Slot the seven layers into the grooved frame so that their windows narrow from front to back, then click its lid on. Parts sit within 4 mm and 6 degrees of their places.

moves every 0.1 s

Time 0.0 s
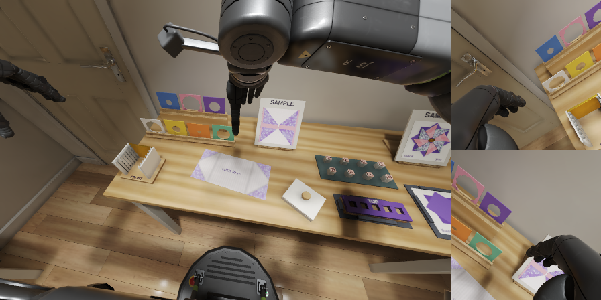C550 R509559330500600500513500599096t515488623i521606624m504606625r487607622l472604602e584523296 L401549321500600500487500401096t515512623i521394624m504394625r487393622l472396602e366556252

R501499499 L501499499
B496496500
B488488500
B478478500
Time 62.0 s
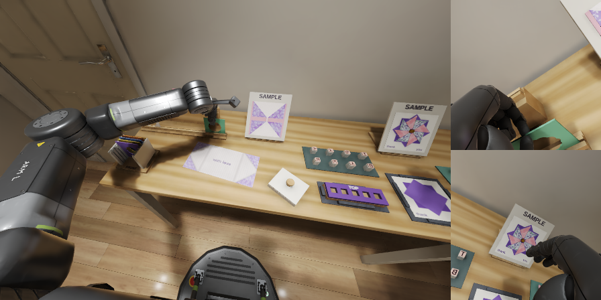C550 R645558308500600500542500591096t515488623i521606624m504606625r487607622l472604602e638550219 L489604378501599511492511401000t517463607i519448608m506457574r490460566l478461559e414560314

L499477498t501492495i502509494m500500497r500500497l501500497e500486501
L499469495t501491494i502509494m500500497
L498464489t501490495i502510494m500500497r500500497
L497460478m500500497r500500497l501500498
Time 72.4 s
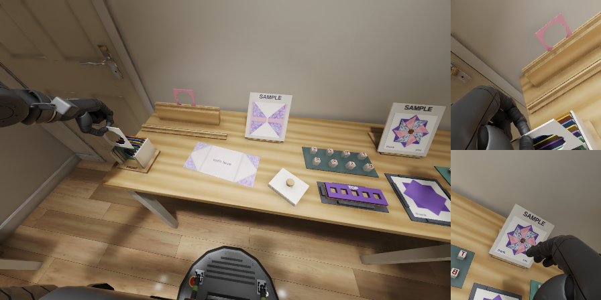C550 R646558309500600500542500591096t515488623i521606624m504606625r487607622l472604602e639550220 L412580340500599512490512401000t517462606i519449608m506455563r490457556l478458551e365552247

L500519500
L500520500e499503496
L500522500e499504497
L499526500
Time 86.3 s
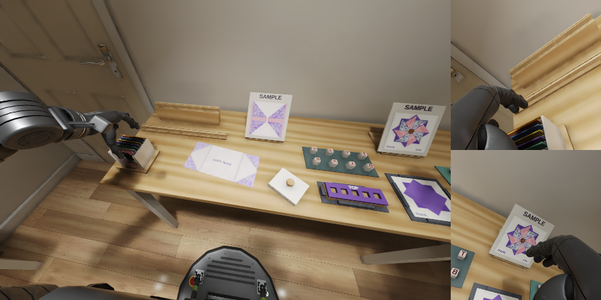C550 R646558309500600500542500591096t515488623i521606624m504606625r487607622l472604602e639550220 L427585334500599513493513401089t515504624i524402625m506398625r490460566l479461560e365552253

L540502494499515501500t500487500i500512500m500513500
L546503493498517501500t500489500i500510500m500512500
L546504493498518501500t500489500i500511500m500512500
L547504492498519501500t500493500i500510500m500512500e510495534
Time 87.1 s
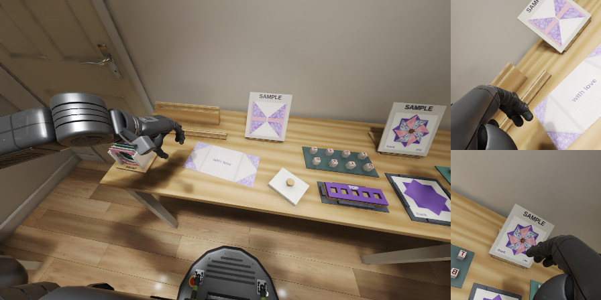C550 R646558309500600500542500591096t515488623i521606624m504606625r487607622l472604602e639550220 L463588328502600509448509415047t515484625i524423626m506421625r490460566l479461560e374550279

L547503492499519500500t500499500i500501500m500501500r500499500l501500500
L547503492498518500500t500501500i500499500e526497537
L547503493498518501500r500500501l500500501e531496538
L546502493499518501500e534497536
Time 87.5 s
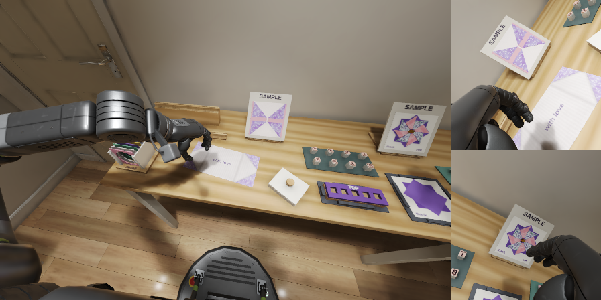C550 R646558309500600500542500591096t515488623i521606624m504606625r487607622l472604602e639550219 L482589325502600506428506431044t515482624i524424626m506423625r490459566l479461560e385549294

L548503492499519501500t500501500e536499535
L548503492499519500500e537499532
L546503492499518500500
L546503492499518500500
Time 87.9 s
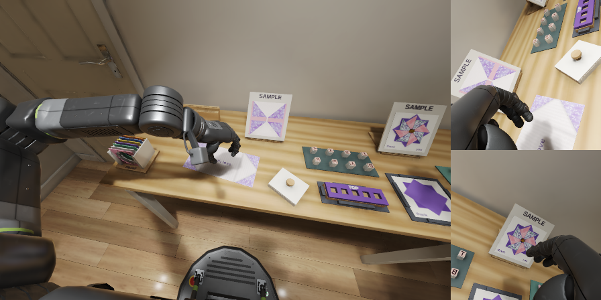C550 R646558308500600500542500591096t515488623i521606624m504606625r487607622l472604602e638550219 L502590321502600504413504451045t515483624i524423626m506422625r490459566l478461560e400549307

L545503491499518501500
L542502492499518501500
L535502494499518501500
L526501495499518500500
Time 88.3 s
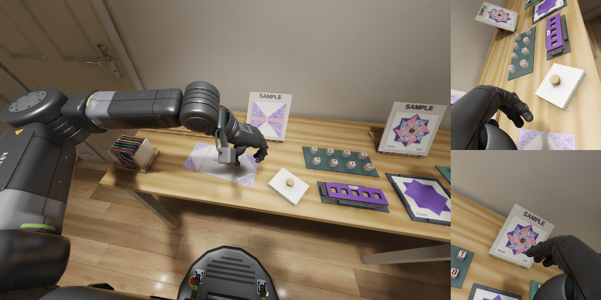C550 R645558308500600500542500591096t515488623i521606624m504606625r487607622l472604602e638550219 L518592318501600502403501475045t515483624i524423626m506422625r490459566l478461560e416550316

L521502496499518500500
L525504495499514500500e528502508
L534508494499510501500e537502510
L543515492500506500500e545505510
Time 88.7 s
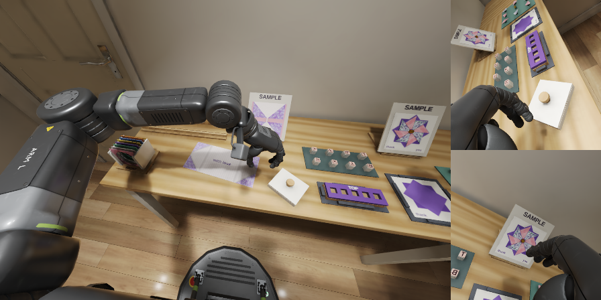C550 R645558309500600500542500591096t515488623i521606624m504606625r487607622l472604602e639550219 L530594317500600500400500494045t515483624i524423626m506422625r490459566l478461560e428551319

L546522491500504500500
L545527492
L540529492500502500500
L531525494
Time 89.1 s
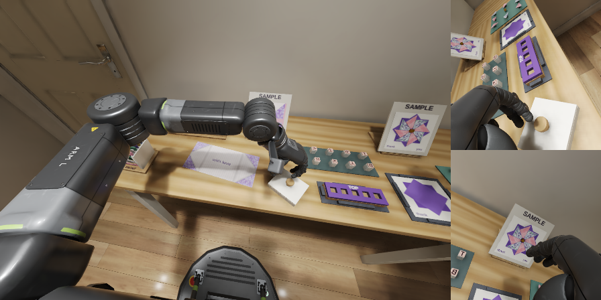C550 R645558308500600500542500591096t515488623i521606624m504606625r487607622l472604602e638550219 L547604313499600500400499499045t515483624i524423626m506422625r490459566l478461560e445557321

L521519495501502499500
L510510498
hold
hold
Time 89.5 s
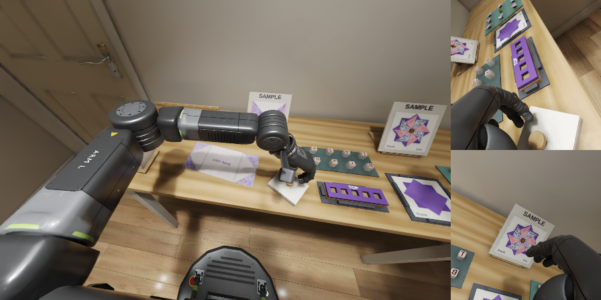C550 R645558308500600500542500591096t515488623i521606624m504606625r487607622l472604602e638550219 L553610312500600500400500501045t515483624i524423626m506422625r490459566l478461560e451560321

hold
hold
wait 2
L498498498
hold
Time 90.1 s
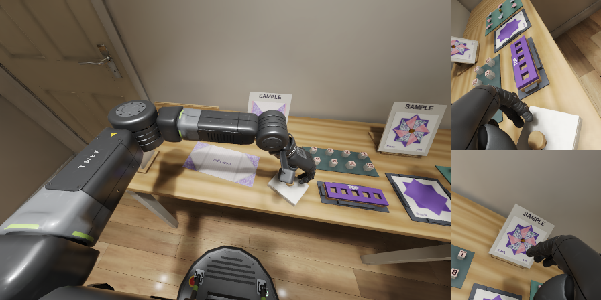C550 R645558309500600500542500591096t515488623i521606624m504606625r487607622l472604602e638550219 L553610312500600500400500501045t515483624i524423626m506422625r490459566l478461560e451560321

hold
hold
L498507499t500497500i500503500m500503500
L497515500t500495500i500505500m500505500
L497518500t500495500i500505500
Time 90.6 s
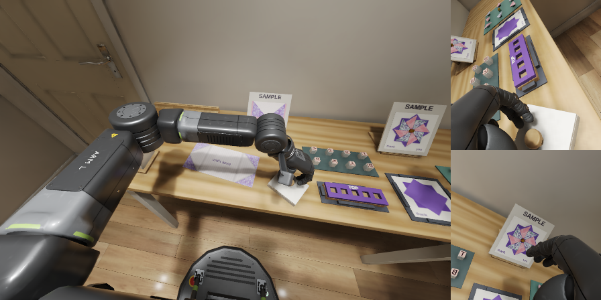C550 R645558309500600500542500591096t515488623i521606624m504606625r487607622l472604602e638550220 L553611312500600500400500501043t515482624i524425626m506424625r490459566l478461560e450562321

L499514500t500496500i500505500m501505500e502505499
L499508499t500496500i500505500m501505500
Lt500496500i500505500m500505500
Lt500496500i500506500m500505500
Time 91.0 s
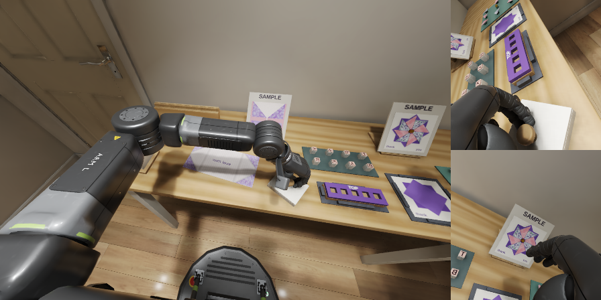C550 R645558309500600500542500591096t515488623i521606624m504606625r487607622l472604602e638550220 L552617312500600500400500501031t515478625i524432626m507431625r490459566l478461560e450563321

Lt500495500i500506500m500505500
Lt500494500i500501500m500500499
Lt500494500m500499500
Lt500494500
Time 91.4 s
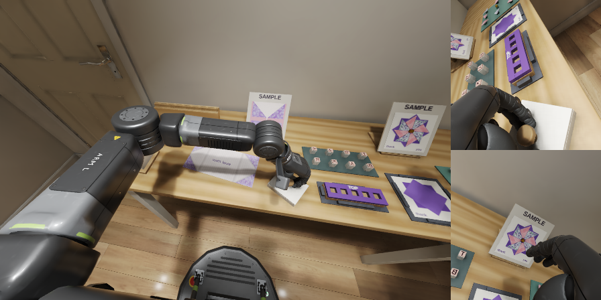C550 R645558309500600500542500591096t515488623i521606624m504606625r487607622l472604602e638550220 L552616312500600500400500501025t515474625i524434626m506433625r490459566l478461560e450563321

L499498499t500494499
L499490500t500493500
L498479500t500494500
L494469501t500500499i500502500m500501500
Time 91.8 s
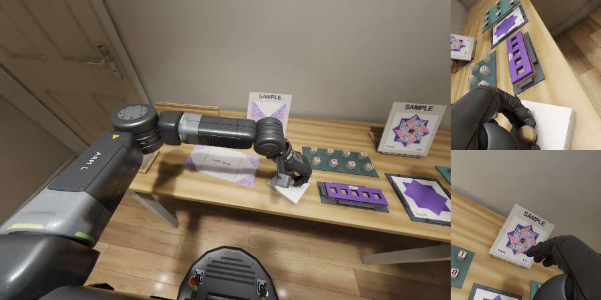C550 R645558309500600500542500591096t515488623i521606624m504606625r487607622l472604602e638550219 L552613312500600500400500501020t515468625i524433626m507431626r490459566l478461560e450561321

L488464501t500492497i499506498m500506498r500500499l501500499
L480461503499498500500t501484494i499510497m499510496r500500497l501500497
L472459505499496500500t502478492i498512497m499511496
L465460507499495500500t502480492i499510497r500500497l501500497e468477498
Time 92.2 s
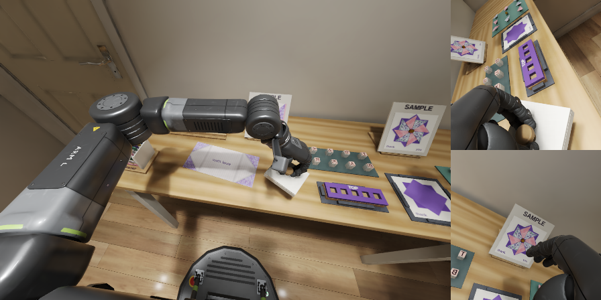C550 R645558309500600500542500591096t515488623i521606624m504606625r487607622l472604602e638550219 L545599314500600500400500498014t515465623i524436625m506436624r490459564l479461557e443554322

L460461508500496500500i498511497r500500497l501500497e463478496
L454467509500497499500e458483493
L450476510500497500500r500500497l500500498
L447485511499494499500m500508497r500500497l500500498
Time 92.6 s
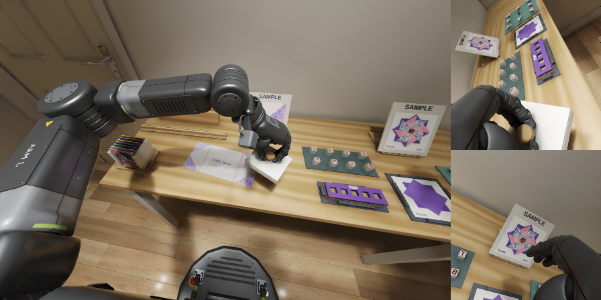C550 R645558309500600500542500591096t515488623i521606624m504606625r487607622l472604602e638550219 L528586318501600500400501493013t515464623i523436625m506436624r491460561l479461554e426548319

L444492511499491499500
L443498511499490499500r499499497l500499498
L443499511499492500500e449502474
L444500511499493500500
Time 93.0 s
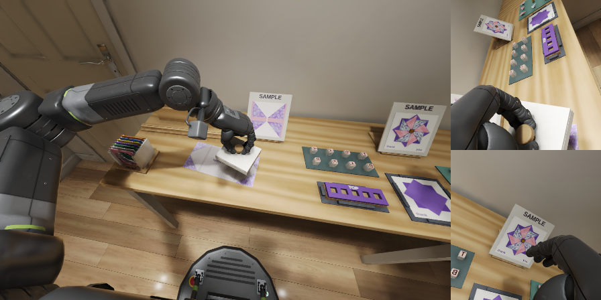C550 R645558309500600500542500591096t515488623i521606624m504606625r487607622l472604602e638550219 L509584322503600499402503482013t515464623i523436625m506436624r490459558l479460552e405549310

L444501511500494500500
L444501511500493500500t502482493i499512496r500499499l500499499
L443501512499493499500
L444500511499493499500
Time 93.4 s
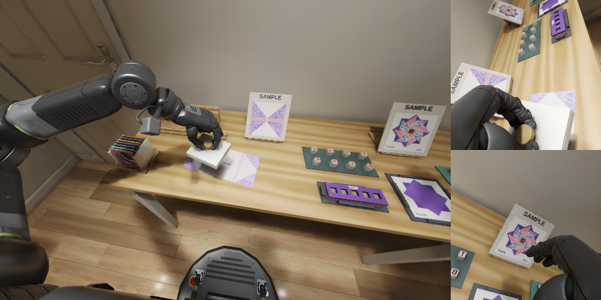C550 R646558309500600500542500591096t515488623i521606624m504606625r487607622l472604602e639550219 L485585327504600499404503472013t515464623i524437625m506436624r490458556l478459551e387552297

L443501512499494500500
L444500511500494500500
L443501512500493499500e476500462
L443501512500493499500e478499462
